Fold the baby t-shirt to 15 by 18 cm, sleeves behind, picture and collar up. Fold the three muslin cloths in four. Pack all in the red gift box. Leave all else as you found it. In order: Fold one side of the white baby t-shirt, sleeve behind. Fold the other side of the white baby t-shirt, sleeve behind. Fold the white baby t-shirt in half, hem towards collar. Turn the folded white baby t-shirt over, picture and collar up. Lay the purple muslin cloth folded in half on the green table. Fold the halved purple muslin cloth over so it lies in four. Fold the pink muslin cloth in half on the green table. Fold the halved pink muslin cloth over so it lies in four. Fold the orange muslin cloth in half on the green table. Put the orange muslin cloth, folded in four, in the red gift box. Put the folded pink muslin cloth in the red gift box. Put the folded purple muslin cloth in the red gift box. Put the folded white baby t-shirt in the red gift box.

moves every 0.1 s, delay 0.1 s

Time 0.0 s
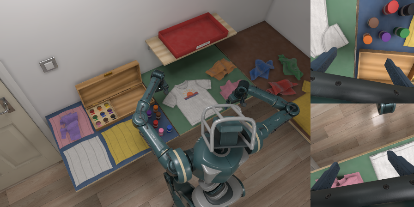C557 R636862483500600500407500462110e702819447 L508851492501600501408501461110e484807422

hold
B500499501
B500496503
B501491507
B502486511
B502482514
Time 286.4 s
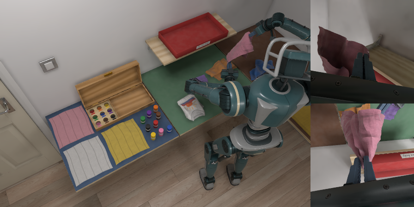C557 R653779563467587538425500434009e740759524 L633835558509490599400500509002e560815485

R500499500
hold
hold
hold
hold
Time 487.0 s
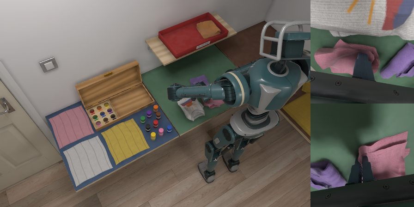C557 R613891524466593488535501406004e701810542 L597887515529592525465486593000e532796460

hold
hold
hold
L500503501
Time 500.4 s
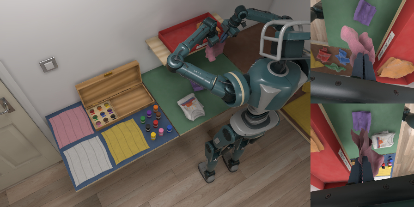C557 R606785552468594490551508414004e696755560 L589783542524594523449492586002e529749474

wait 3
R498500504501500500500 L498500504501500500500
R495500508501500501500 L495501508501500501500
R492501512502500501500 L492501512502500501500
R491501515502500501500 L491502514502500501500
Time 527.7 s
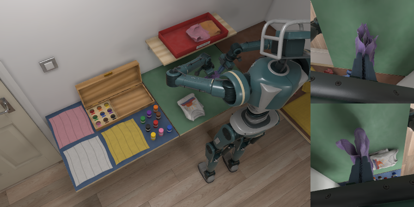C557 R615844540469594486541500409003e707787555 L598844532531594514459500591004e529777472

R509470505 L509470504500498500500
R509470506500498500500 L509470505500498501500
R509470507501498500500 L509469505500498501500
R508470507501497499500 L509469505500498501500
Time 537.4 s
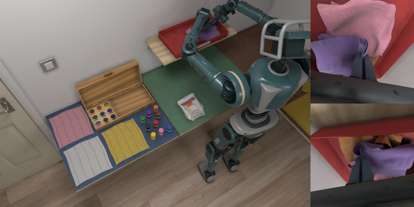C557 R598796604455589511548534419003e685760558 L582795595512589545452466581004e549756501

R507490490 L506489490
R507489490 L506489490
R506488490e510493502 L505489491
R505488491e509492502 L505488491
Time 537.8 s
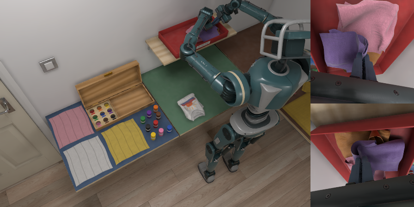C557 R600791600455589511548534419003e690759559 L584790590512589545452466581004e547754499

R505488492 L505487492
R505487492 L505487492
R505486492 L504487492
R504486494 L504486493
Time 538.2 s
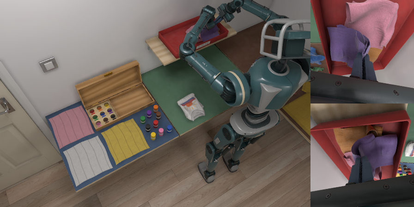C557 R602786596455589511548534419003e694756560 L586785587512589545452466581003e546751497

R503486496 L503486495
R502485498 L502486498
R501485499 L500485499
R500484500501500501500 L500484500501500501500
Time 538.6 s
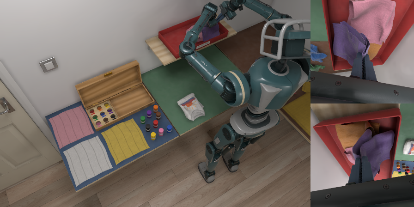C557 R603780595455589511548534419003e695753560 L587779585512589545452466581003e545748497

R500483500 L500483500
R501484500502500501500 L500484500501500501500
R500485500 L499485500502500501500
R499487502502500501500 L498487502502500501500e500491497
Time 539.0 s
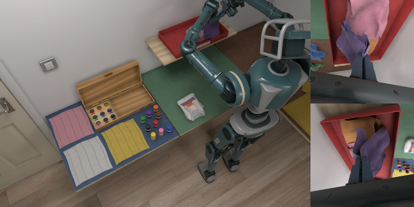C557 R603773595454588512548536420003e694750560 L587772585511588546452464580003e546745497

R497489504502500501500 L497489504502500501500
R495491509503500502500 L495491508502500502500
R493492512503500502500 L493493511503500502500
R493494511503500501500 L493494511
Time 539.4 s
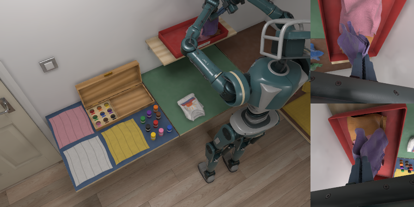C557 R602768597452586515547540421003e693748559 L586767588510587549453460579003e547742497

R495496508 L494496508502500501500
R498498505
hold
hold
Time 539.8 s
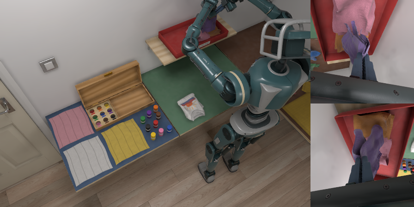C557 R600767600452586517547542422003e690747559 L584766590509585551454458578004e548742498

hold
hold
hold
hold
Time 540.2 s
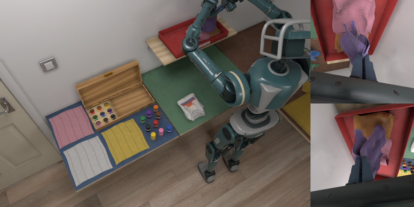C557 R600767600451586517547542422003e690747559 L584766590509585551454458578004e548742498

hold
hold
hold
hold
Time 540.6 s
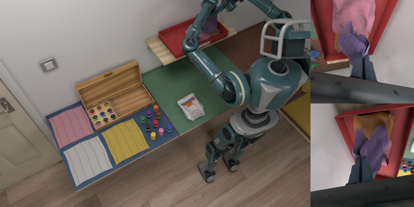C557 R600767600451586517547542422003e690747559 L584766590509585551454458578004e548742498

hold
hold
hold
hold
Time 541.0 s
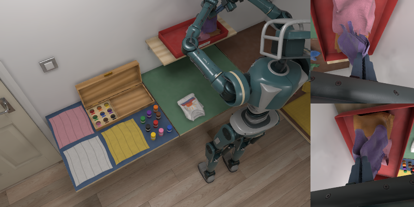C557 R600767600451586517547542422003e690747559 L584766590509585551454458578004e548742498

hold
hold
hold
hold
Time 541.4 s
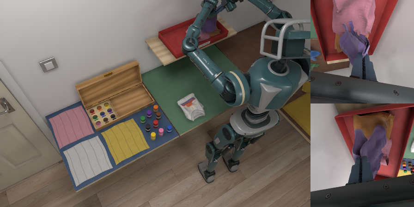C557 R600767600451586517547542422003e690747559 L584766590509585551454458578004e548742498

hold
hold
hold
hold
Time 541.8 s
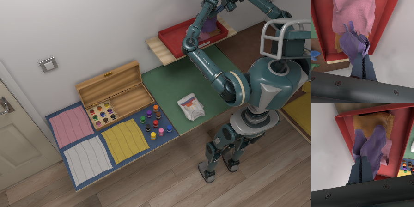C557 R600767600451586517547542422003e690747559 L584766590509585551454458578004e548742498

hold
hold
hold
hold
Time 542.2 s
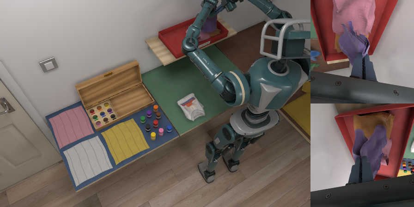C557 R600767600451586517547542422003e690747559 L584766590509585551454458578004e548742498

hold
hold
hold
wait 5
R498500503502500501500 L498500504501499501500
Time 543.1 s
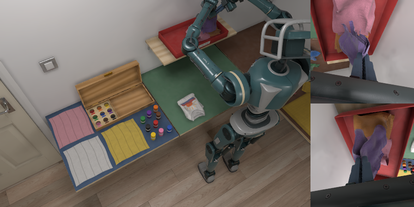C557 R600767600451586517547542422003e690747559 L584766590509585551454458578004e548742498

R496499507503500502500 L495499507502500502500
R494499511504500503500 L493499510504500503500
R492499513505500503500e496498499 L492499512505500503500
R491499514505500503500e495498499 L491500514505500503500
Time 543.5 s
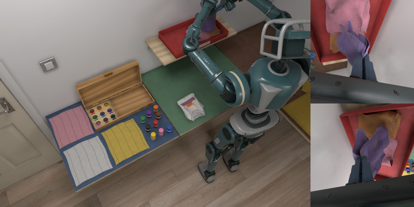C557 R599767603449584520546546424003e689747559 L582766593507584554455454576003e549742498

R491498514505500503500e494499499 L491500514505500504500
R492500514505500503500 L491500514505500504500
R492500514505500503500 L492500514505500503500
R491500514505501503500 L492500514505500503500
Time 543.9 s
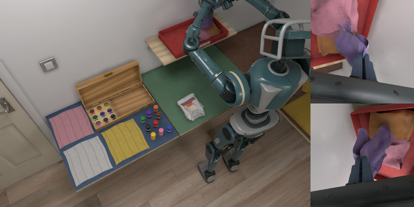C557 R595766610445579526544554428003e686747558 L578766600502579561457446572003e550743499

R491500514505501503500 L491501513505500503500
R492501514505500503500 L491502513505500503500
R492502514505500503500 L491502514505500503500
R492503514505500503500 L492503514504500503500
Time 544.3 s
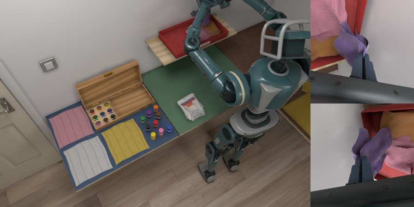C557 R591767615442575532541561432003e683748557 L575766606499575567460439568003e551744501

R492504514505500503500 L492504513504500503500
R493504511504500502500 L493504510504500502500
R495502507503500502500 L495503507503500501500
R498500504
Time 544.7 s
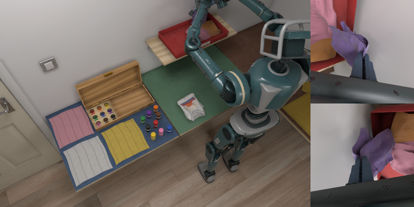C557 R588769621440571536539566436003e679750556 L572768611497571571462434564003e553746502

hold
hold
hold
hold
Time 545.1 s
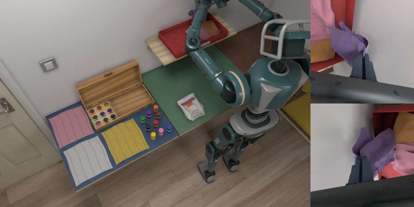C557 R588769621439570537538567436003e679750556 L571768611497570571462433564003e553747502

hold
hold
hold
hold
